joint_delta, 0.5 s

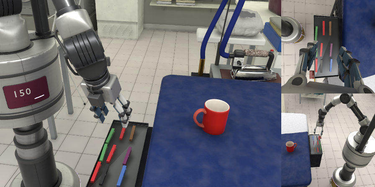R joints -8 46 100 31 44 40, 479 156 1014, -15 35 -93, 84 53 6, 64. Torso joints 202. Camera 1045 -168 1471, -69 51 -51, 59 81 1

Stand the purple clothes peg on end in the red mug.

R435581420421498556500
